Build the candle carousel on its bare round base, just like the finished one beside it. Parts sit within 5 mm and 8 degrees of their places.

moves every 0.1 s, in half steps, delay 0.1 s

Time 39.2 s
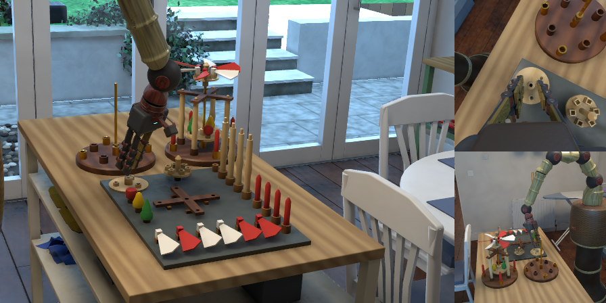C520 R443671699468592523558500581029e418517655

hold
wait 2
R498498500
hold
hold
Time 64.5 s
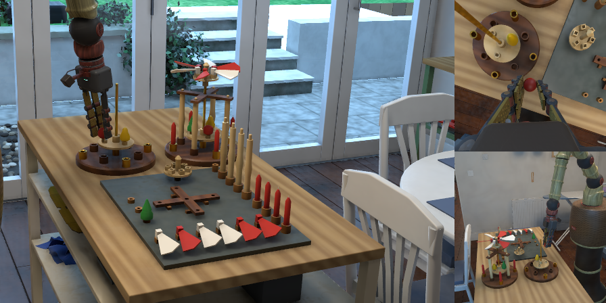C520 R422655720513599512573499432029e391490680

R487496583503554495500
R483500592506560493500
R484506595506562491500
R487516581508554491500
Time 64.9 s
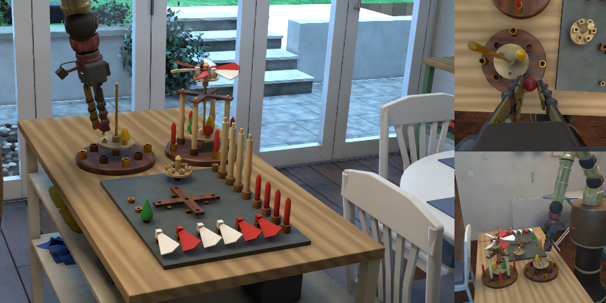C520 R419655736520598508546498411029e384494688

R490526555507538495500
R495524525505520497500
R499512506504508499500
hold
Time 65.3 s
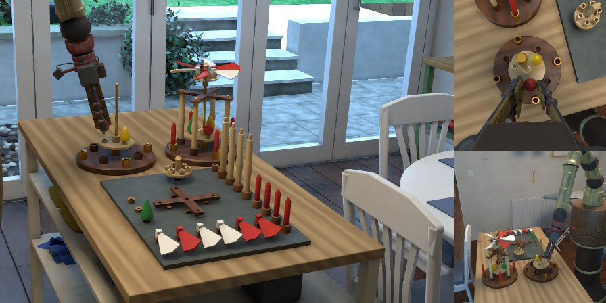C520 R417660749526597504519499402029e379502697

R497496495
hold
hold
hold
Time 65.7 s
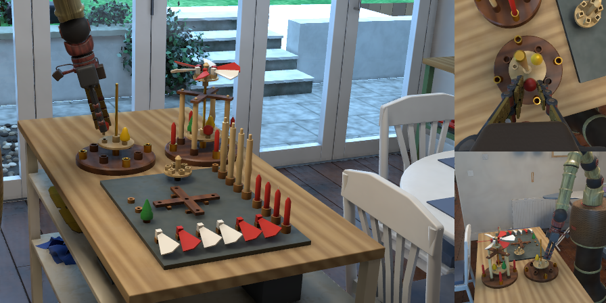C520 R417661749526596505519501402029e379502697

hold
R499496494
hold
hold
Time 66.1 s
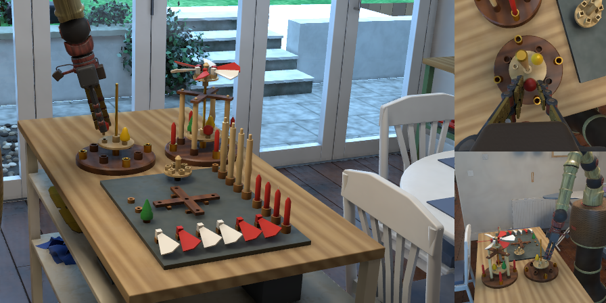C520 R417661749526596505519500402029e379502697

hold
R503504496
R505508497
R503512496
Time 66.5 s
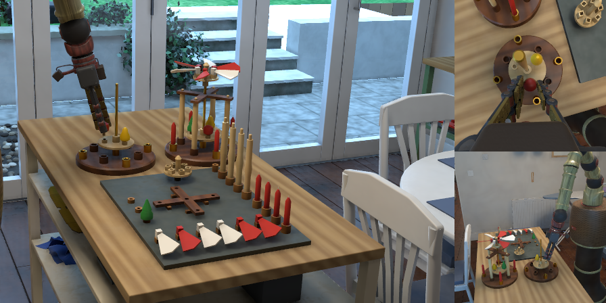C520 R417661749526596505519500402029e379502697

R501510496500500500500
R499510496
R499510496
R499510496
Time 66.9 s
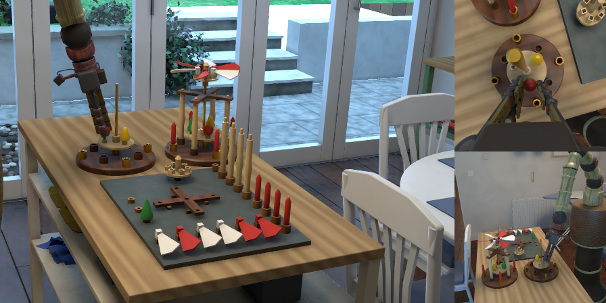C520 R418664749526597505519500402029e380505698

R499508496
hold
R498498498
hold
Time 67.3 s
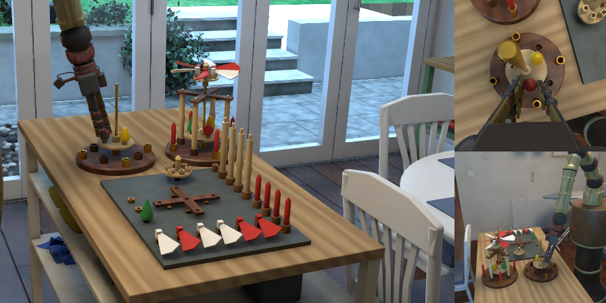C520 R418666749526597505519500402029e381506699

hold
R500498498500500500511
hold
R499498496
R499498496
hold
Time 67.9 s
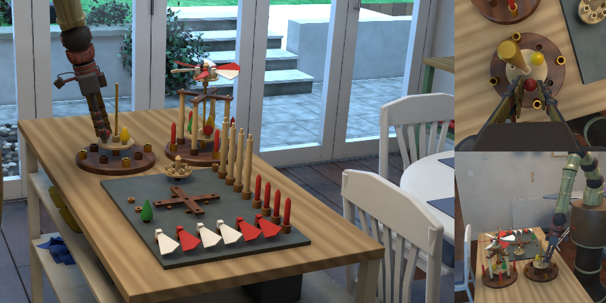C520 R418666749526597505519500402029e381507699

R498492498
R499470496
R499446494
R493432482500504500500
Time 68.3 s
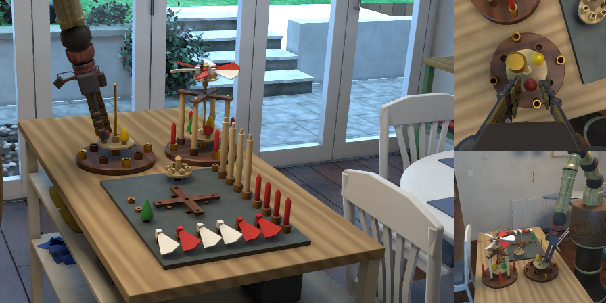C520 R418665749526597505519500402040e380505699

R485432464500510502500
R488440430502520502500
R497450397501532504500
R513466370501542506500
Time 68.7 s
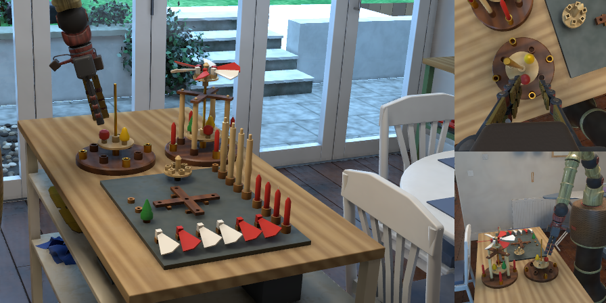C520 R416652742525597504512501401040e377494691

R526476365499546506500
R539486363499548506500
R548490367497550504500
R554496370498550502500
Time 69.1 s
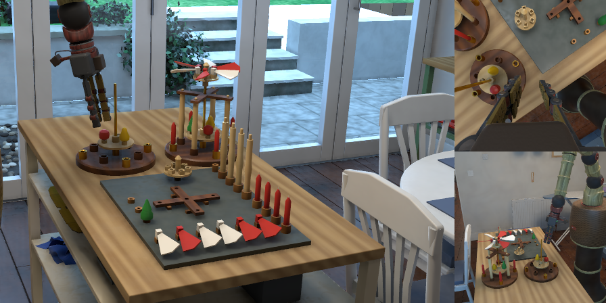C520 R421647716521598498482502402040e383485678

R558500371498550502500
R564504372498550502500
R567506373496550499500
R569512376494548499500e569516455
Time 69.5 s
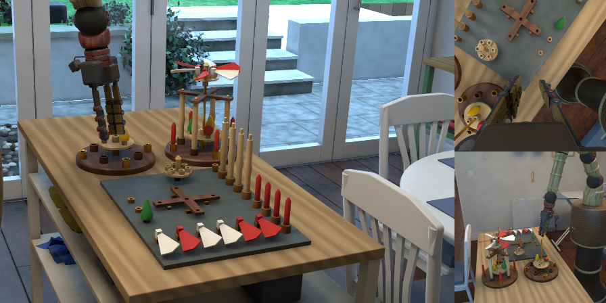C520 R433647691517598490449501414040e393483666

R569516377495548497500
R572522382495546497500
R569530384495546495500
R563538395495542495500
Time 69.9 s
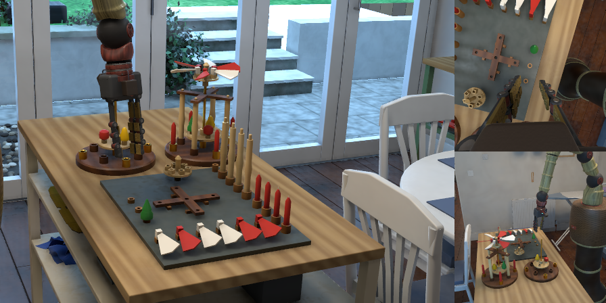C520 R448651666513598483424499436040e406486655

R551544411495534495500
R533548441495522495500
R519544469497512495500
R506528491
